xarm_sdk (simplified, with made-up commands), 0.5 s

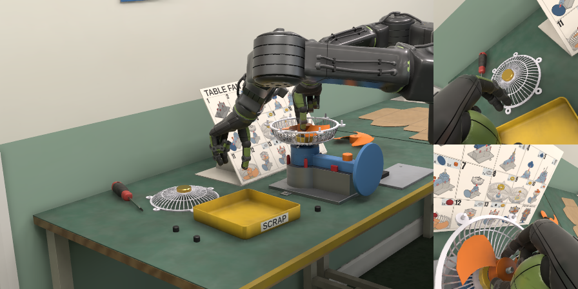R 517 7 178, 0 -1 -100, 72 -70 0, 16, tips 15 25 124, 16 68 126, 6 44 68, -10 40 61, -21 40 55. L 529 274 135, 0 -1 -100, -100 -1 0, 54, tips 15 -12 124, 24 -81 125, 6 -81 125, -10 -41 66, -21 -39 59. Base. Camera -455 1348 557, 67 -70 -25, -73 -68 -5
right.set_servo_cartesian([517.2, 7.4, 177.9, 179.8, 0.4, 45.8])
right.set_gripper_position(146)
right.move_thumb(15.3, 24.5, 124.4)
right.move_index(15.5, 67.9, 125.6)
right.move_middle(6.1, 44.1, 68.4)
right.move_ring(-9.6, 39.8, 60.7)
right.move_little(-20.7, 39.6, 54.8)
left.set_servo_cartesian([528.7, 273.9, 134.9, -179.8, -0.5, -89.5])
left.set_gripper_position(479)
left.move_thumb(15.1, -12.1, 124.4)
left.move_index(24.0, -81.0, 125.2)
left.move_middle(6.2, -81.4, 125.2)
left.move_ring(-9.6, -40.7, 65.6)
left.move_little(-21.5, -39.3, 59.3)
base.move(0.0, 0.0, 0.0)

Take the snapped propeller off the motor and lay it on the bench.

right.set_servo_cartesian([517.7, 7.6, 215.8, 179.9, 0.4, 45.9])
right.set_gripper_position(14)
right.move_thumb(15.3, 36.5, 121.4)
right.move_index(16.5, 55.9, 122.6)
right.move_middle(6.1, 44.1, 63.5)
right.move_ring(-9.7, 40.8, 57.7)
right.move_little(-21.1, 40.7, 52.1)
left.set_servo_cartesian([528.7, 274.0, 134.9, -179.8, -0.4, -89.5])
left.set_gripper_position(480)
left.move_thumb(15.2, -11.5, 124.3)
left.move_index(24.2, -81.8, 125.2)
left.move_middle(6.2, -81.2, 125.2)
left.move_ring(-9.6, -40.7, 65.5)
left.move_little(-21.4, -39.1, 59.3)
base.move(-0.1, 0.1, 0.0)
